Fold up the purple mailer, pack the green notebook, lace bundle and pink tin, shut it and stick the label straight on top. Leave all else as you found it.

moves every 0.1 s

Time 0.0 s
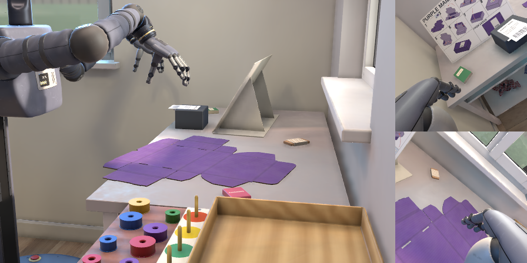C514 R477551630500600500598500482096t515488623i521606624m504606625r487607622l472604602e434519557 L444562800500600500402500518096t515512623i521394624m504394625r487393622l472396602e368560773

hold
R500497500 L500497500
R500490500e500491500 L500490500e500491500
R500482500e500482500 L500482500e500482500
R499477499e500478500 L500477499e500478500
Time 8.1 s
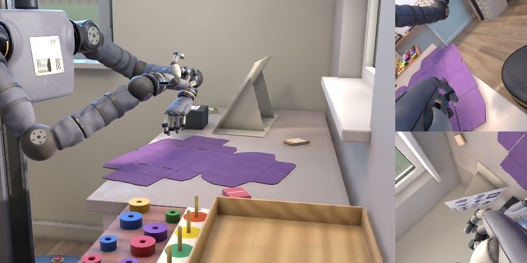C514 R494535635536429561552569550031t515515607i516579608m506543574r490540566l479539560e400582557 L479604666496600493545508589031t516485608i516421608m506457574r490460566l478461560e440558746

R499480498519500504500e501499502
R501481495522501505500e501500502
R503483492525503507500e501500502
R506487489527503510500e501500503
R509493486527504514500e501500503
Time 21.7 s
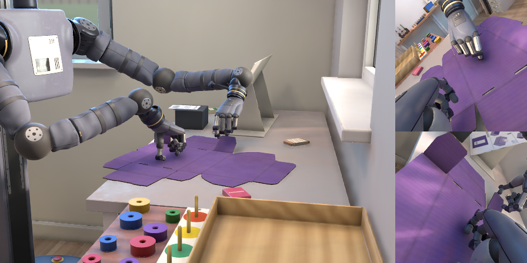C514 R481609612515598490560498580031t515515607i516579608m506543574r490540566l479539560e398580551 L521598638497600493545508589033t516487608i516421608m506457574r490460566l478461560e470561700

Rt501499503 L491484478
L490489475t500496498
L489496474
L489502474
Rt501498503 L490508474499500502500t500500501
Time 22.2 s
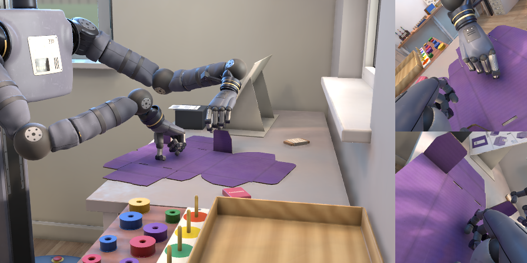C514 R480609611515598491560498580030t515516607i516579608m506543574r490540566l479539560e398580551 L514592625497600493545508589027t516481606i516421608m506457574r490460566l478461560e471561696

L490513476498500502500t500502501
L492519479496500503500t500503502
L494523483494500504500t500505502
R501518500 L497523488493500504500t500504501
L498523492493500504500t500503501
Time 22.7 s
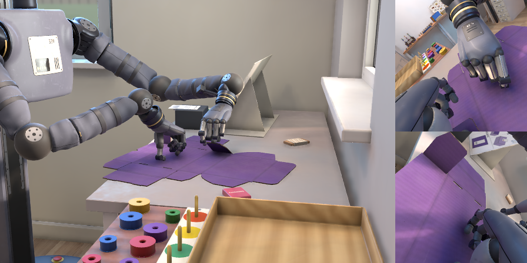C514 R480609612515598490560498580031t515515607i516579608m506543574r490540566l479539560e398580551 L509601615492598484545518588031t516485608i516421608m506457574r490460566l478461560e468567691

Rt500498503i498508504 L500522495494499503500
R500518499 L501522496495500503500
L501515498496500502500t500501500
L502507500499500501500
L503498501503500500500
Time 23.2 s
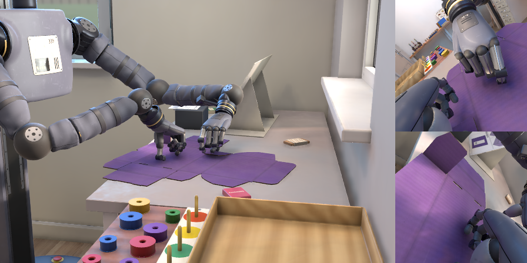C514 R481609612516598491560498580031t515515607i516579608m506543574r490540566l479539560e398580551 L509606614490597479544524587032t516486608i516421608m506457574r490460566l478461560e466570690

L505487504506500498500e507490507
L508481511507500497500
L510483516507500497500
L512490519506500497500t500499500
L514495522505500498500
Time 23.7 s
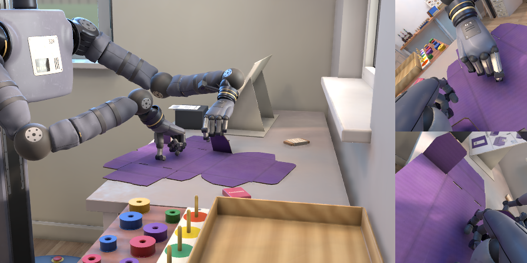C514 R481609612516598491560498580031t515515607i516579608m506543574r490540566l479539560e398580551 L512598621495599490544511589032t516486608i516421608m506457574r490460566l478461560e469565694

L514499523
Ri499509503 L514500523501500500500
L510501515
hold
hold
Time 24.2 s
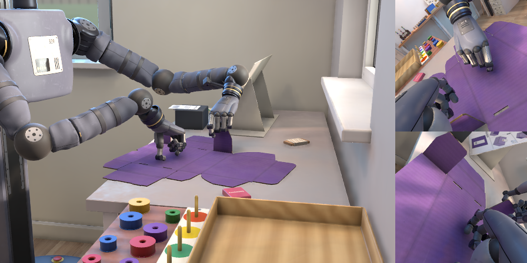C514 R481609612515598491560498580031t515515607i516579608m506543574r490540566l479539560e398580551 L517597630496600492545509589031t516485608i516421608m506457574r490460566l478461560e470562698

hold
hold
L489499510
L475496520
L472496527
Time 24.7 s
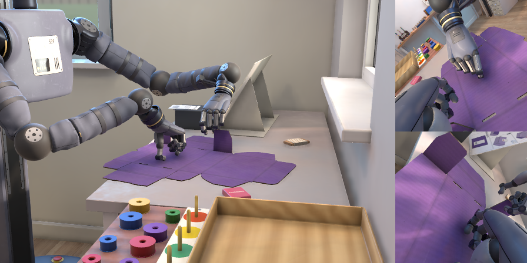C514 R480609612515598491560498580031t515515607i516579608m506543574r490540566l479539560e398580551 L509595636497600492545508589031t516485608i516421608m506457574r490460566l478461560e467564705

L476499531
L484503534
L491507537
Rt500498503 L500511538
L506513538
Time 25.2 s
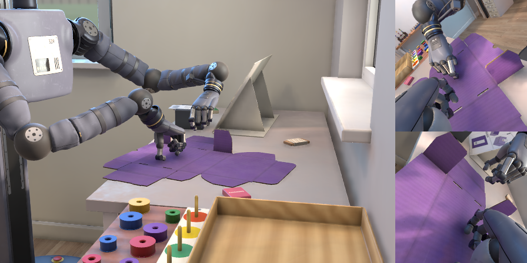C514 R480609612515598491560498580031t515515607i516579608m506543574r490540566l479539560e398580551 L502597655497600492545509589031t516485608i516421608m506457574r490460566l478461560e458565724

Rt499498503 L510514538
L511515538
L512520535
L512524529
L508522517
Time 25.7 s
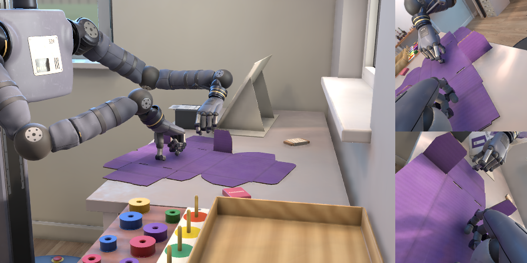C514 R480609612515598491560498580031t515515607i516579608m506543574r490540566l479539560e398580551 L507606674496600492545509589031t516485608i516421608m506457574r490460566l478461560e454563730

L504517506
L502510499
L502504497
L501502495
L500502494
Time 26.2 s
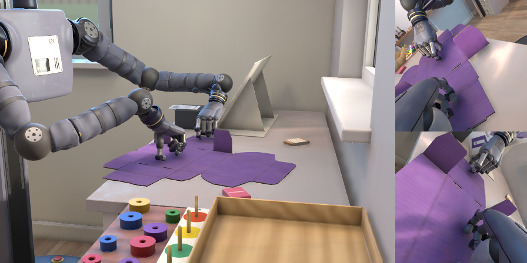C514 R480609612515598491560498580031t515515607i516579608m506543574r490540566l479539560e398580551 L506609673496600492545509589031t516485608i516421608m506457574r490460566l478461560e453564730

L499502494
L500502495
Rt499497503 L501502497
hold
Lt500498499
hold
L501501498
L501495497t500497499
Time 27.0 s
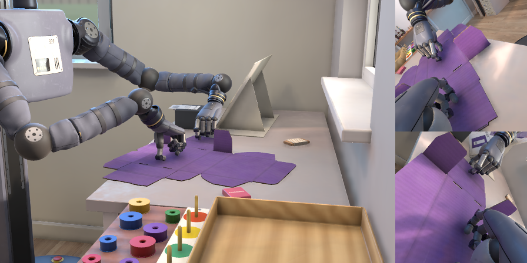C514 R481609612515598491560498580031t515515607i516579608m506543574r490540566l479539560e398580551 L506609672496600493544508589032t516486608i516421608m506457574r490460566l478461560e453564730

L501488496
Rt499498503 L500483493e503492503
L498482490
L495482486t499496498
L493482482
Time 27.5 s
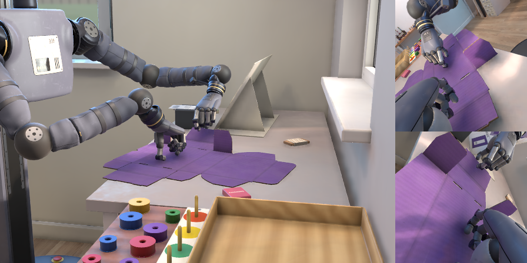C514 R481609612515598490560498580031t515515607i516579608m506543574r490540566l479539560e398580551 L505599669497600493544508589033t516487608i516421608m506457574r490460566l478461560e454561731

L491485478498501502500t499495498
L490490475496501503500t499495498
L490496474493500504500
L490502474491500506500t499497499
Ri499508503 L491507476490501507500
